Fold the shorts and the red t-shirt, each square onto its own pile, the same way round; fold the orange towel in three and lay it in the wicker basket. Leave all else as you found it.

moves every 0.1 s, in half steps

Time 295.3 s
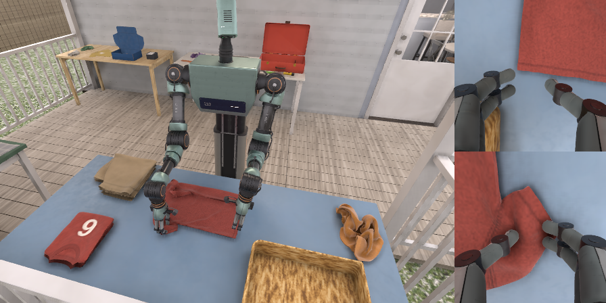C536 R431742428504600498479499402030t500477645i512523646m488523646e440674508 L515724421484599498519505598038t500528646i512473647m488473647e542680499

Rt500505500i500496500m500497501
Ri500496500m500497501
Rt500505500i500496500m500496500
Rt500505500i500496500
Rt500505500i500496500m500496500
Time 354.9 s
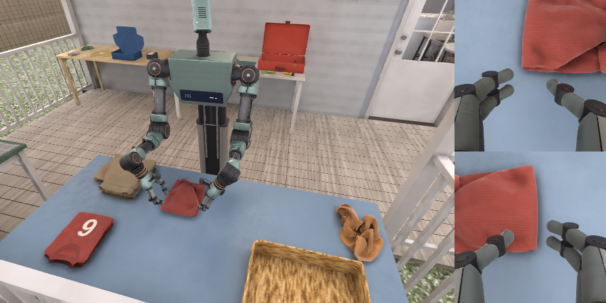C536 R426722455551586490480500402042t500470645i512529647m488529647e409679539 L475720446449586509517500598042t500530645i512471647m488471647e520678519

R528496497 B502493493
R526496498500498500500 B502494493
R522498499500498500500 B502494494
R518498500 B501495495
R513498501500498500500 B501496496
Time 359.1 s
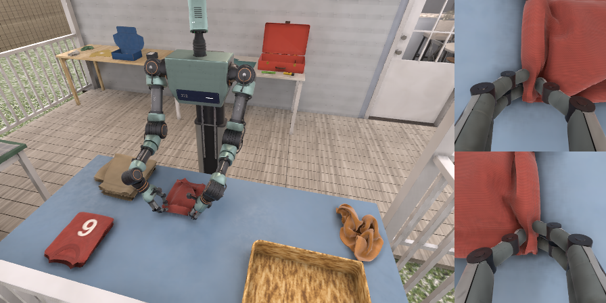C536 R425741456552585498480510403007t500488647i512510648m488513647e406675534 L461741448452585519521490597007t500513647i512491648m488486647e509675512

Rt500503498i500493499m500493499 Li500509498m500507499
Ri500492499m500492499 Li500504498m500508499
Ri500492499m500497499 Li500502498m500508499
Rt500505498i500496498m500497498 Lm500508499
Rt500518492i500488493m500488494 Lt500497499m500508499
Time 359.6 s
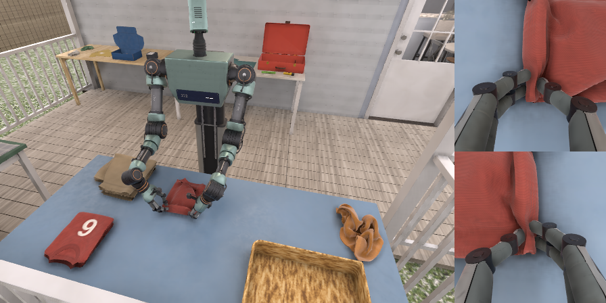C536 R425741456552585498480510403005t500486647i512506648m488511648e406675534 L461741448452585519521490597006t500515647i512493648m488491648e509675512

Rt500528485i500481489m500480490 Lm500509498
Rt500524488i500483491m500483492 Lt500491496i500508497m500509496
Rm500482492 Lt500477489i500517491m500518490
Rt500524488 Lt500467480i500526485m500526484
Rt500524487i500482491 Lt500467480i500526485m500526484
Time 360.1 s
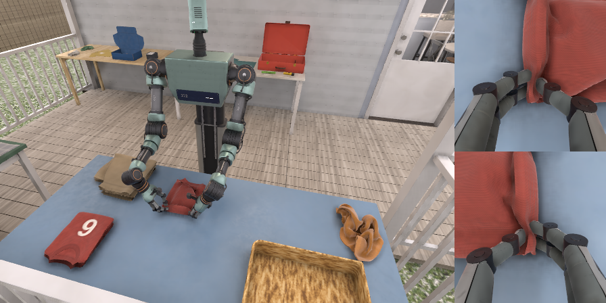C536 R425741456552585498480510403002t500489646i512506647m488510647e406675534 L461741448452585519521490597003t500514646i512494647m488493647e509675512

Rt500525487m500481492 Lt500473485i500521489m500521488
Rt500526486i500481490m500481491 Lt500479490i500517492m500517492
Ri500480490m500480491 Lt500482492i500514493m500514493
Rt500527485i500480489
Ri500479489m500479490
Rt500528485 Li500514494
Rt500529484
Rt500529483i500478488m500478489
Rt500530483
Rt500530482i500477487m500477488
R500492502t500531482i500476487m500476488 L500494502
R500474502496500499500t500531481 L501474504496500501500
R501456504494500499500t500532480i500475486m500476487 L501456504493500504500
R501448504492500500500m500475487 L500446502493500504500
R500444500492500500500t500533479i500474485 L500444500495500503500
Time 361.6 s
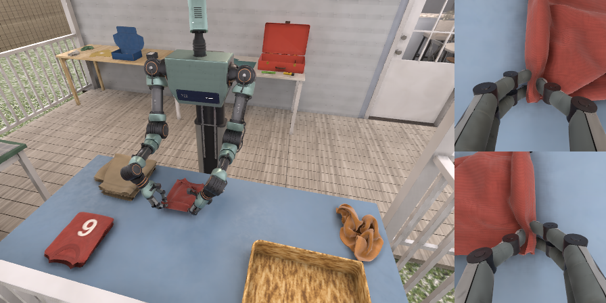C536 R425734456552585495479507402002t500489646i512506647m488509647e407677537 L461734448450585516521494598003t500514646i512494647m488494647e509677516

R499446496492500500500m500475486 L500446498494500501500i500514493
R498448492492500500500t500534478m500474486 L499448496492500502500
R499448494492500502500i500473484 L498448492493500504500
R498448492492500502500t500535477m500473485 L498448490491500504500
R500448490488500501500 L500448490487500505500
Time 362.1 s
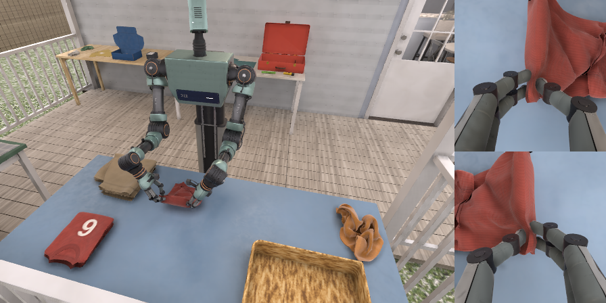C536 R424720454551585488479499402002t500489646i512506647m488509647e408678539 L460720446448585510520501598003t500514646i512494647m488494647e509677518

R499448488484500502500 L498448490484500504500
R497450488484500502500 L497450488484500504500
R497450486482500502500 L496450484485502506500
R496450482482500502500 L496452482483502506500
R495452481482500502500 L495452481482500504500
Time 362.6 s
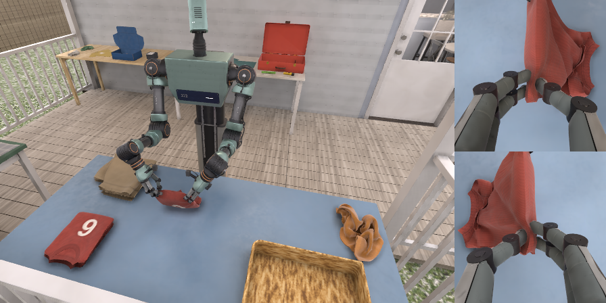C536 R423707449550583476479484403002t500489646i512506647m488509647e409678540 L460707441444583498521516597003t500514646i512494647m488494647e508678518

R495452479484500502500 L495454481484500504500
R495454479484500502500 L495452479485500506500
R495454479484500504500 L494454477483500506500
R494456477482500504500 L496454476482500504500
R496458474482500504500 L496458476484500504500
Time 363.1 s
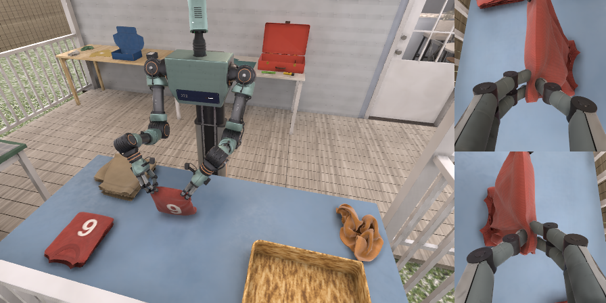C536 R422696443548580464480470407001t500490646i512506647m488509647e409677537 L458696435441580486520530593003t500514646i512494647m488494647e508676517

R494456473484500502500 L494456473484500504500
R493458471484500502500 L493458471484500504500
R493460469484500504500t500534478 L493458469482500504500
R493462469484500504500 L493462469484500504500
R495462468484500504500 L495462468484500504500
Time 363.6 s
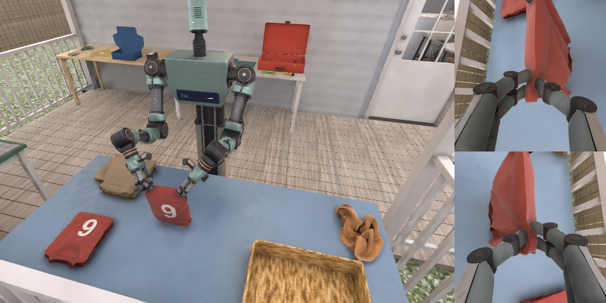C536 R420686434546575453481456412001t500490645i512506647m488510647e408675533 L456685426439575475519544588003t500513646i512494647m488494647e507674512

R492462467484500504500 L494464466484500504500
R492466467484500504500 L492466467484500502500
R492466465486500503500 L492466465486498501500
R491468463488500503500 L491466463490498502500
R491468461490502502500 L493468461492500502500
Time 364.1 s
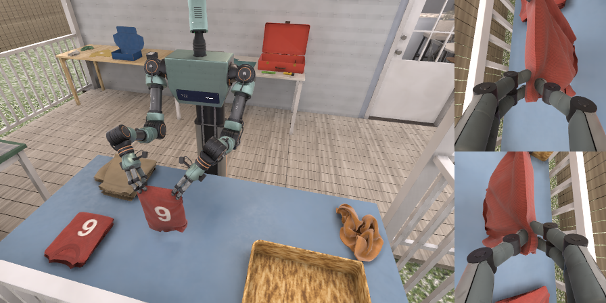C536 R418677424544570444483445418001t500490645i512506647m488510647e406671527 L454677416438570466517555582002t500513646i512494647m488494647e506670507

R493470461492502502500 L492470459492500502500
R493472461492500502500 L493474461490498500500
R490472459492500502500 L491474461490498500500
R490474459493502504500 L490474459492500502500
R490476457491502504500 L490476457492500502500
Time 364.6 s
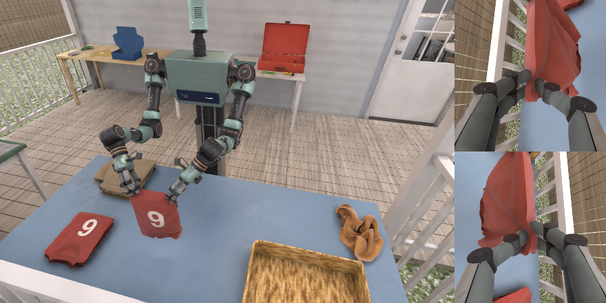C536 R416670412542567439483440422001t500490645i512507647m488510647e404664519 L452670405437567461516561578002t500513646i512494647m488494647e505664499

R492480457490500502500 L492480457492498500500
R491482461492500502500 L493482461492498500500
R495488481 L495488481
R497494497 L501494496498500500500
hold
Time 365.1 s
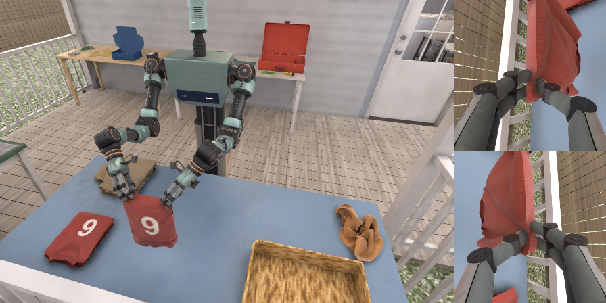C536 R414667404541565436484436425001t500490645i512507647m488510647e403660515 L450667397437565458516564575002t500513646i512494647m488493647e504659494

hold
L501498504
hold
L499500504
R499498504
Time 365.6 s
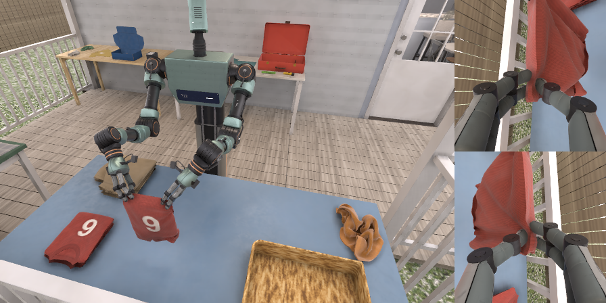C536 R414667404541565436484436425001t500490645i512507647m488510647e403660515 L450667397437565458516564575002t500513646i512494647m488493647e504659494

R499498504
hold
hold
hold
hold
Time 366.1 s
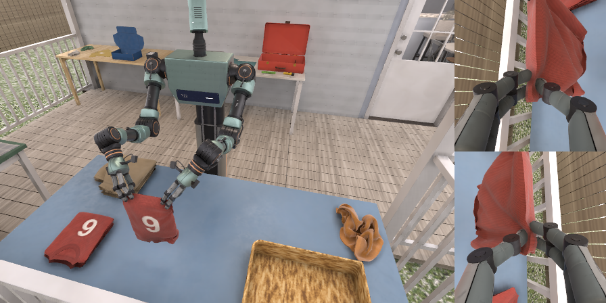C536 R414667405541565436484436425001t500490645i512507647m488510647e402660515 L450667397437565458516564575002t500513646i512494647m488493647e504659494

hold
hold
hold
hold
hold
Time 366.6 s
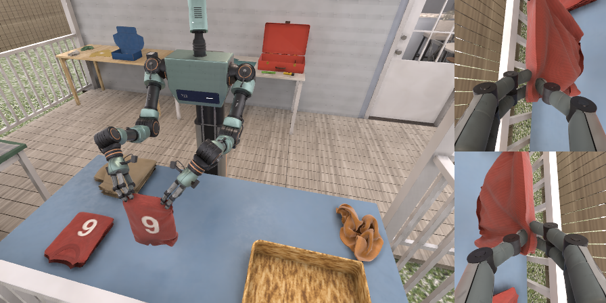C536 R414667404541565436484436425001t500490645i512507647m488510647e402660515 L450667397437565458516564575002t500513646i512494647m488493647e504659494

hold
hold
hold
B501499500
B502493500
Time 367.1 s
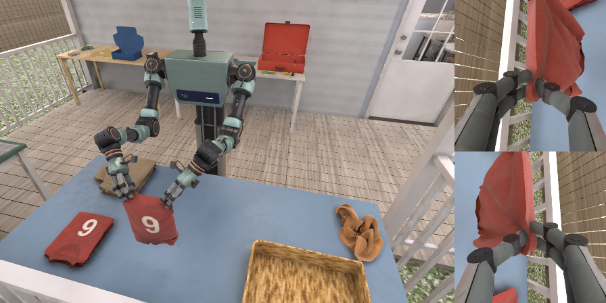C536 R414667404541565436484436425001t500490645i512507647m488510647e402660515 L450667397437565458516564575002t500513646i512494647m488493647e504659494

B505483500
B509472500
B512461500
B515453499
B517446499
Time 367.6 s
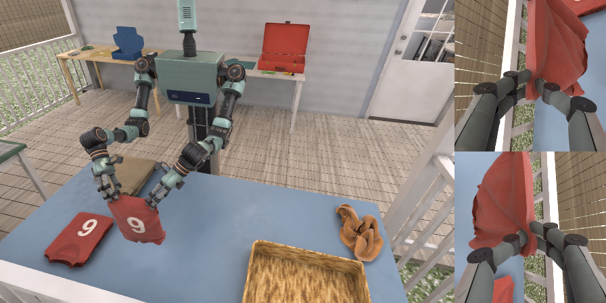C536 R397667403540565436484436425001t500490645i512507647m488510647e386660513 L434667395437565458516564575002t500513646i512494647m488493647e487659492

B518442499
B520437500
L503496503 B521434500
B521434499
B520434499
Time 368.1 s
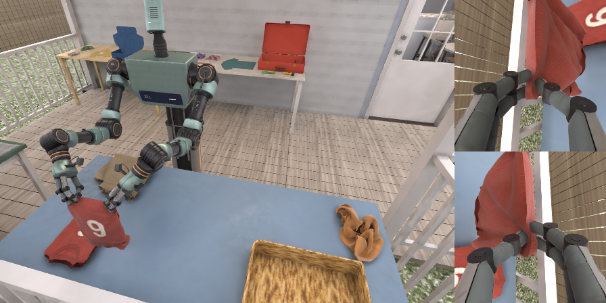C536 R363667399540565436484436425001t500490645i512507647m488510647e352660510 L399667392437565458516564575002t500513646i512494647m488493647e453659488

B520436499
B519440499
B517448499
B514454500
B511464500
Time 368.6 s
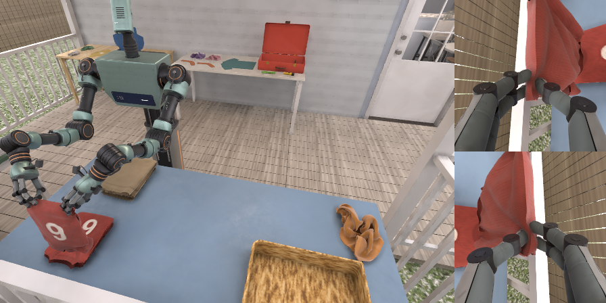C536 R330667396541565436483436425001t500490645i512507647m488510647e320660507 L366667388437565458516564575002t500513646i512494647m488493647e422659485

B509472500
B506482500
hold
hold
hold
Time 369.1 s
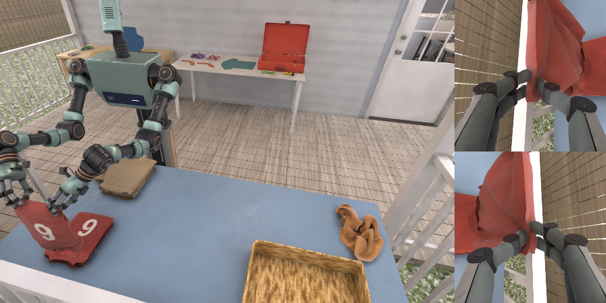C536 R321667395541565436483436425001t500490645i512507647m488510647e311660506 L357667388437565458516564575002t500513646i512494647m488493647e413659484

hold
hold
hold
hold
hold
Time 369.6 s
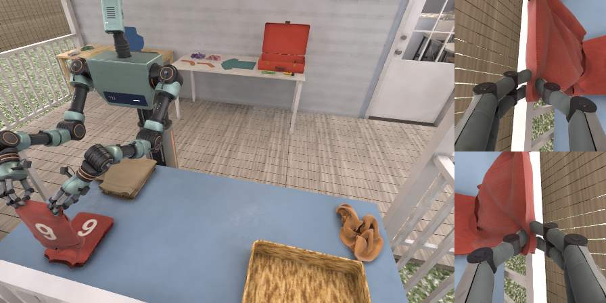C536 R322667395540565436484436425001t500490645i512507647m488510647e311660506 L358667388437565458516564575002t500513646i512494647m488493647e413659484

hold
hold
hold
hold
hold
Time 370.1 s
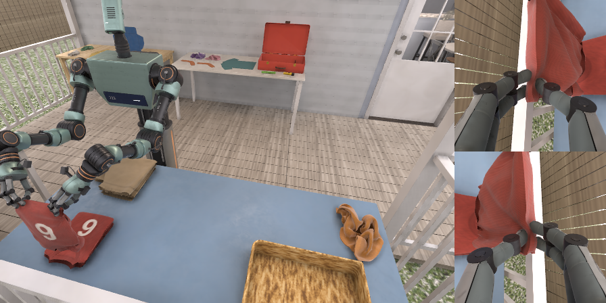C536 R322667395540565436484436425001t500490645i512507647m488510647e311660506 L358667388437565458516564575002t500513646i512494647m488493647e413659484

hold
hold
hold
hold
hold
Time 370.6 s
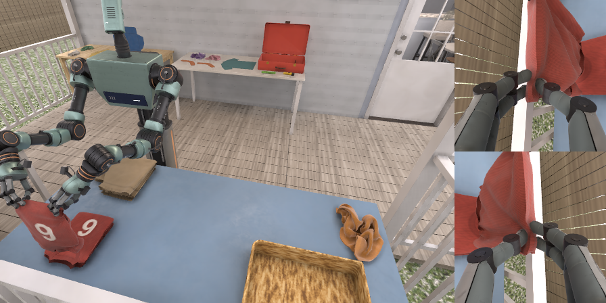C536 R322667395540565436484436425001t500490645i512507647m488510647e311660506 L358667388437565458516564575002t500513646i512494647m488493647e413659484

hold
hold
hold
R495502487 L495502487
R491508471498500500500 L491508471498500500500
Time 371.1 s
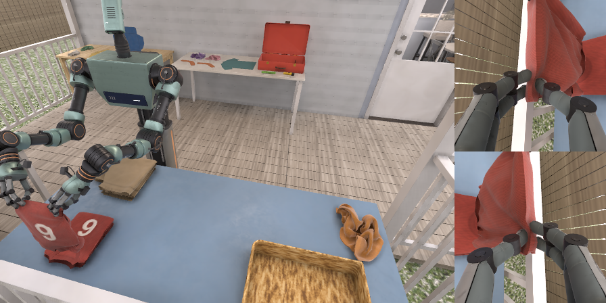C536 R322667394540565436484436425001t500490645i512507647m488510647e311659505 L358667387437565458516564575002t500513646i512494647m488493647e413658484

R489512463497500503500 L489512463498498499500
R490516465 L490516465496498499500
R490516467 L489518470
R490518474496500501500 L492520475496498501500
R493524479 L493524479496498501500
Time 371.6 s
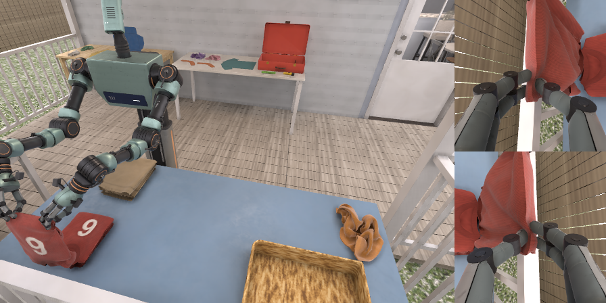C536 R319672385540564434485434426001t500490645i512507647m488510647e309653500 L355672377437564456516566573002t500513646i512494647m488493647e412652479

R494530483497502503500 L494530483496498499500
R496534491495502503500 L496534491496498499500
R498536500494500501500 L498536500496500501500
R500538510496500501500 L501538512496500501500
R502536518496500501500 L503536520496500501500
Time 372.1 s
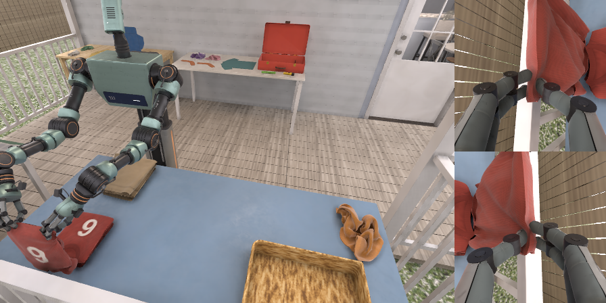C536 R318682382538563432485432429001t500490645i512507647m488510647e309653501 L354682375438563453515568571002t500513646i512494647m488493647e412653479

R506532525496500501500 L504534526496500501500
R504530528 L506530527
R505528530498500499500 L507528531499500502500
R505526532 L505526532499502502500
R508526533498498499500 L506526534
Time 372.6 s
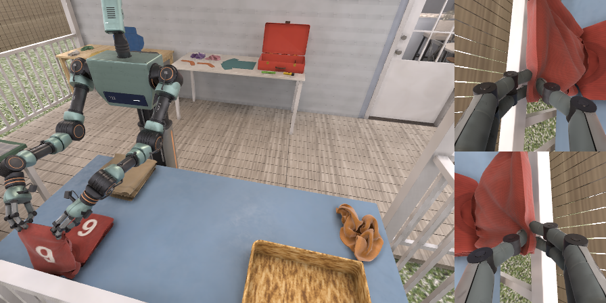C536 R319690389539561431485430430001t500490645i512507647m488510647e310662508 L355691381437561452514570570002t500513646i512494647m488493647e413661486

R508526535 L508524533
R506524535 L508524535498500500500
R506522534 L506524535
R508524535498498500500 L506524535499502502500
R508524535 L508522533
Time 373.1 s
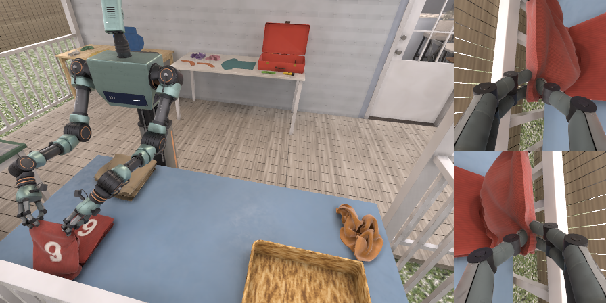C536 R321697397540560431486429431000t500491645i512507647m488510647e312669516 L356697390436560452514571569002t500513646i512494647m488493647e414669495

R508524535 L510524535
R508522535 L508522535
R506522535498500499500 L506522535498500500500
R506520535 L506520535
R506522535 L507522537
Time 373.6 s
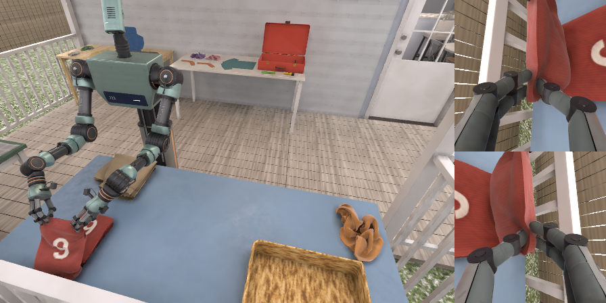C536 R322704406540559430486429432000t500491645i512507647m488510647e314676525 L358704399435559452514571569002t500513646i512494647m488493647e416675504

R508522535 L508522535499502502500
R508524535500498500500 L508524535
R508522535498498499500 L508522535
R506522535 L508522535
R506522535 L508522535
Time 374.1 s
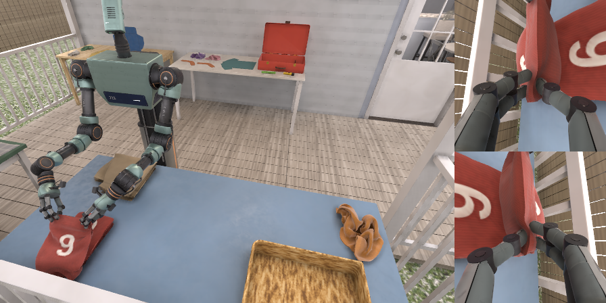C536 R324710415541558430486428432000t500491645i512507647m488510647e315680534 L360710407434558452514572568002t500513645i512494647m488493647e417679513

R506522535 L508524535
R508524535498498500500 L508524535498502500500
R508522533 L508522533
R508524533 L508522533
R508524535 L506522535499500502500
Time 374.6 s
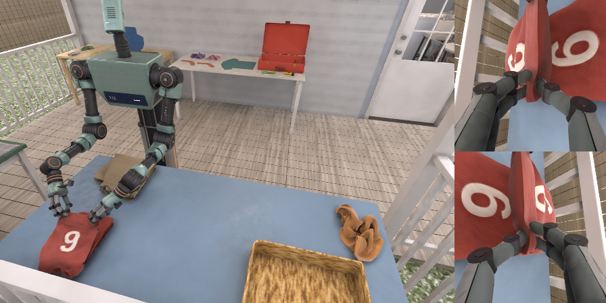C536 R326716422542558430486427433000t500491645i512507647m488510647e317683543 L362716415434558452514573567002t500513645i512494647m488493647e419682522

R506524535498500499500 L506524535
R506522535 L508524535
R506522534 L508522533
R505512519 L505512519
hold
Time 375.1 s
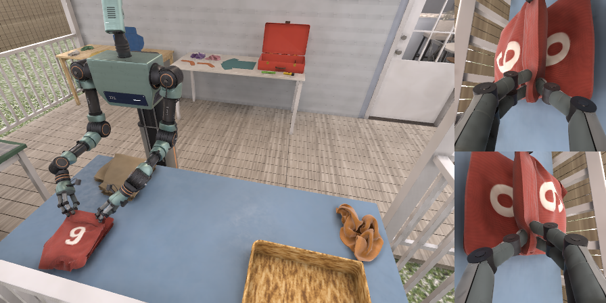C536 R327723431542557429486427433000t500491645i512507647m488510647e318685551 L364723424433557452514573567002t500513645i512494647m488493647e420684529

hold
hold
hold
hold
hold
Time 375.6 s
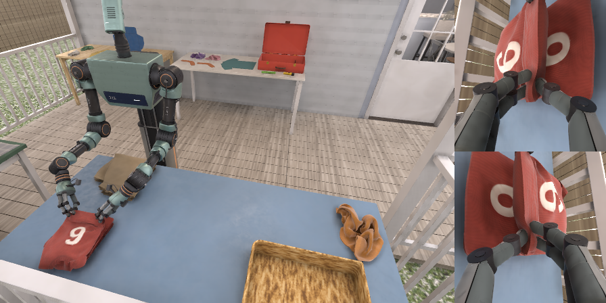C536 R327723431542557429486427433000t500491645i512507647m488510647e318685550 L364723423433557452514573567002t500513645i512494647m488493647e420684529

hold
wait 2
R503504512500498500500 L504504509498502500500
R505510519 L507510519
R506514525 L506512525500502502500
R506512525498500499500 L504512526
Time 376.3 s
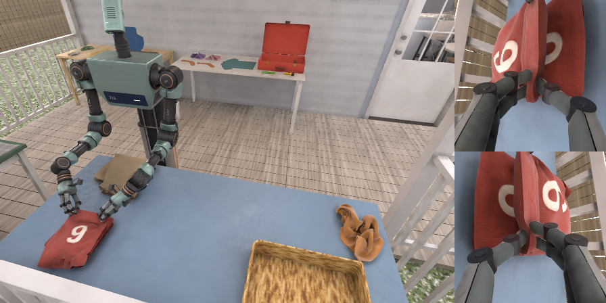C536 R328725434543557430487427433000t500491645i512507647m488510647e319685553 L364725426432556452514573567002t500513645i512494647m488493647e421685532

R506512523 L506514523
R504514524500498498500 L506514523
R503512522 L506512523
R504512524 L506512523
R506512525 L506512523
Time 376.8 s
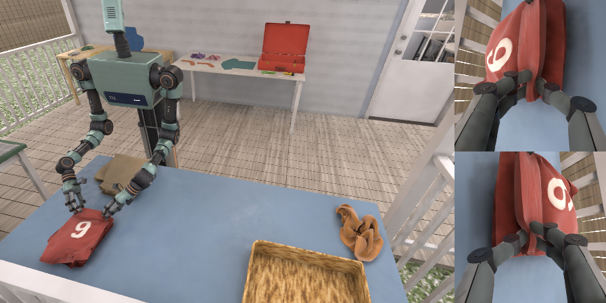C536 R329729440544556430486427433000t500491645i512507647m488510647e319686558 L366729432432556453514573567002t500513646i512495647m488493647e423685537

R506510523 L506510523
R504506516 L502506516
L501502506
hold
hold
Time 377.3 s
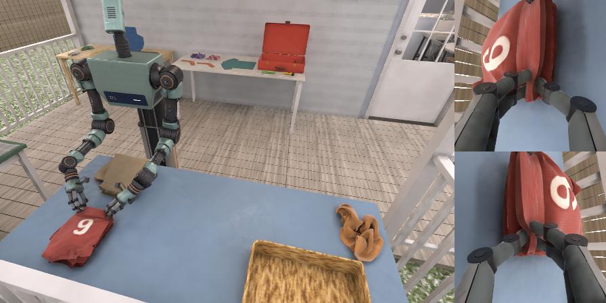C536 R330731443544556430486427433000t500491645i512507647m488510647e320686561 L366730435432556453514573567002t500513645i512495647m488493647e423685539

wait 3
Rt500529481i500476486m500476487 Lt500485493i500511494m500512494
Rt500513492i500492494m500491494 Lt500496497i500499498m500501497
Rt500492499i500510499m500508499 Lt500508500i500486500m500488499
Rt500485501i500517500m500514500 L500498502t500512500i500482500m500484499
Rt500482501i500518500m500515500 Lt500513501i500482500m500484500
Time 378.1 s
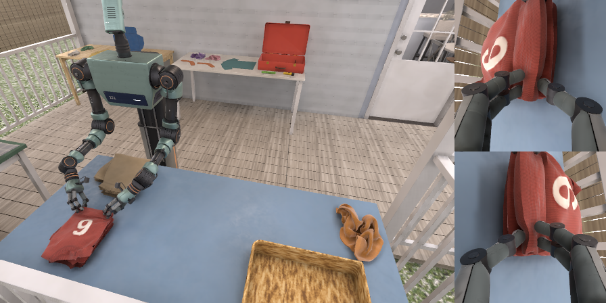C536 R330731443544556430486427433019t500482645i512517647m488518646e320686561 L366730435432556453514573567020t500519645i512482647m488482646e423685539

Rt500487501i500512500 Lt500510501i500490500m500490500
Rt500496500i500504500m500504500 Li500496500m500497500
Lt500501500
Rm500499500 Lt500499500i500501500
Lt500496499i500502500m500501500
Rt500504499i500497499m500497499 Lt500493498i500505499m500504499
Lt500491498i500506499m500506499
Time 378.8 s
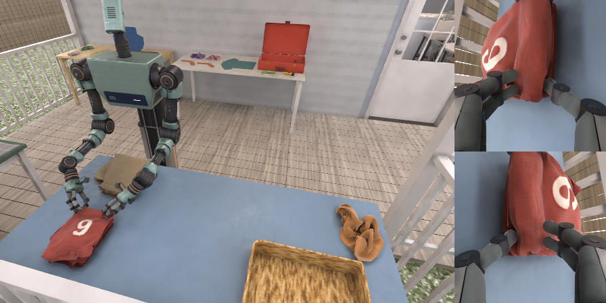C536 R330731443544556430486427433031t500476645i512524647m488524646e320686561 L366731435432556453514573567030t500524645i512477646m488477646e423685539

Rm500498500 Lt500495499i500504499m500505499
Rt500501500 Lt500504501i500497501m500498501
Ri500499500 Lm500496501
Rt500501500m500499500
Li500498500
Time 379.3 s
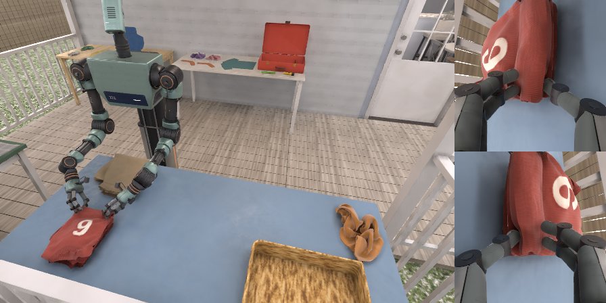C536 R330731443544556430486427433026t500479644i512521646m488522646e320686561 L366730435432556453514573567031t500524645i512477647m488477647e423685540

Rt500500501
R502498508 L504498509
R500494527502500500500 L512494524502500501500
R498488544504500499500 L519486539504500501500
R497478548506500499500i500500501 L522476540506502499500
R495470540506500499500t500496500i500503501m500502501 L522470534506502499500
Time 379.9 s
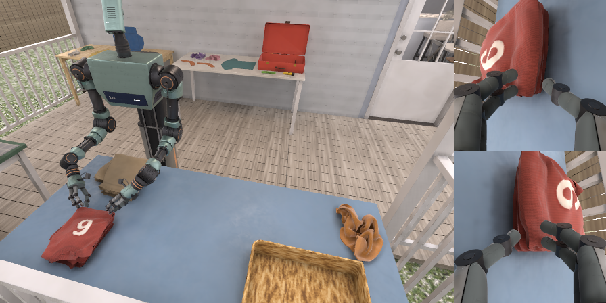C536 R329728450544557431486429431026t500479645i512521646m488522646e320686567 L369728441432557455514571569031t500524645i512476647m488477647e425685545

R490462529508500498500 L522464524506500499500
R488456519508500498500t500497500 L519458512506500499500
R488452509506500499500m500501500 L513452503508500498500
R488452503506500499500 L510450498506500499500
R490450494506500499500 L508450492506500499500
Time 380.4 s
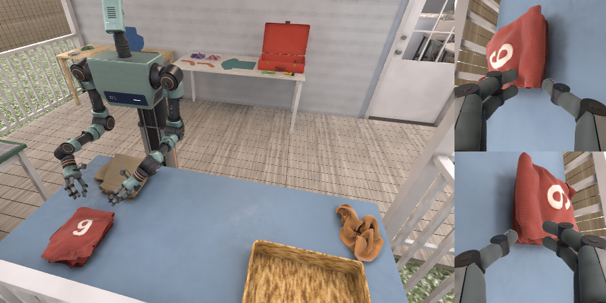C536 R326717454545561435485433427032t500475645i512524647m488524647e316686570 L374717444433561458515567573031t500524645i512476647m488477647e428686547

R491452490506500499500 L505452486506500499500
R490450484504498499500 L504452481506500499500
R492454481506498499500 L501454479506502501500
R493452479505498497500 L499452478504502501500
R493456477505498497500 L496454476504502501500
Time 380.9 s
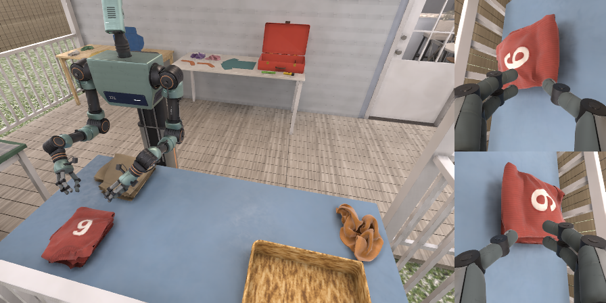C536 R324705449546564438484437424032t500475645i512524647m488524647e311686562 L374705439433563462516563576031t500524645i512476647m488477647e428686538

R492458475505498497500 L496456476507502503500
R494458475505498497500 L496458474507502503500
R496456472503498497500 L495458470506502501500
R495458470503500497500 L495460470504502501500
R495460468503500497500 L493460471504502501500
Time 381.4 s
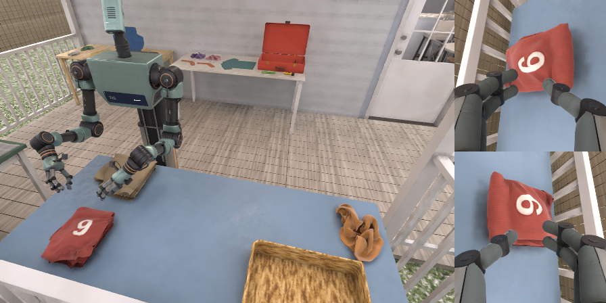C536 R322694442549565442484441421032t500475645i512524647m488524647e307684550 L373694431431565466517559579031t500524645i512476647m488477647e428684524

R495462470503498497500 L491462471504500501500
R497460468503498497500 L491460469504500501500
R496466472503498497500 L492466473504502501500
R499480486 L497480486
hold
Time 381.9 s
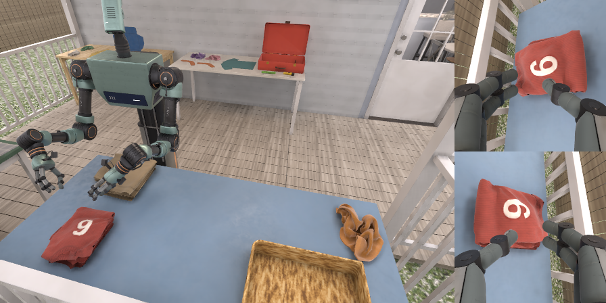C536 R321687435551566445484444419032t500475645i512524647m488524647e305681539 L371686424431565470517556581031t500524645i512476647m488477647e426681513

hold
hold
hold
hold
L500500500
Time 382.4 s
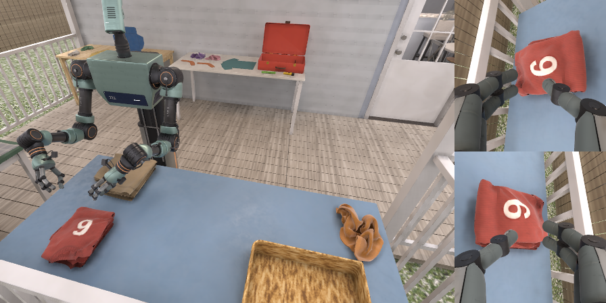C536 R321687435551565445484444419032t500475645i512524647m488524647e305681539 L371686425431565470517556581031t500524645i512476647m488477647e426681514

L500500500
hold
hold
hold
L522514499507492494500t500503500i500497500m500497500
L542530496514484490500t500504500i500496500m500496500
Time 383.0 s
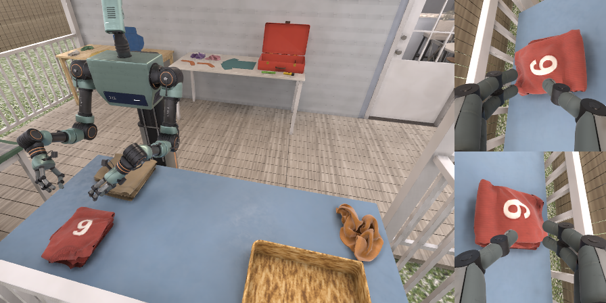C536 R321686435551565444483444419032t500475645i512524647m488524647e305681539 L372688424432567469516554582032t500525645i512476647m488476647e427681513

L554536495516478488500t500504500m500496500
L556534495516478488500
L558532494516478488500
L556530495516478488500
L557528497514478489500
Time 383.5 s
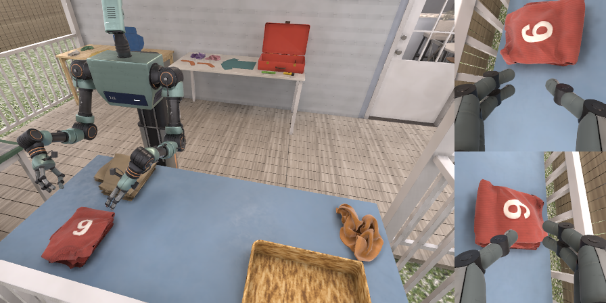C536 R321686435551565445484444419032t500475645i512524647m488524647e305681539 L387697422446578468504540591039t500529645i512472647m488472647e435681513

L559526496514478489500
L561526496513476487500
L561524498511476487500
L560522500512476489500
L562520500512476489500
